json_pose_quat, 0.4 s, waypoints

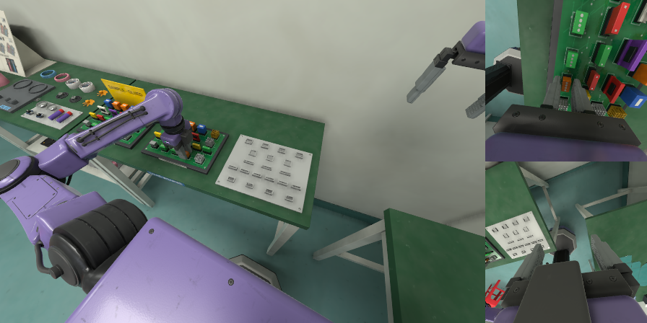R 570 -187 321, 0 0 -100, 0 -100 0, 94. L 372 401 36, 0 0 -100, 99 12 0, 24. Camera 114 33 542, 51 27 -82, 46 -89 0
{"right": {"position": [0.570, -0.187, 0.321], "rotation": [0.000, -1.000, 0.000, 0.000], "gripper": 0.094}, "left": {"position": [0.372, 0.401, 0.036], "rotation": [0.000, -0.663, -0.749, -0.002], "gripper": 0.024}}

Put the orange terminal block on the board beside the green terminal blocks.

{"right": {"position": [0.571, -0.186, 0.320]}, "left": {"position": [0.373, 0.399, 0.082], "rotation": [0.001, -0.663, -0.749, -0.001]}}
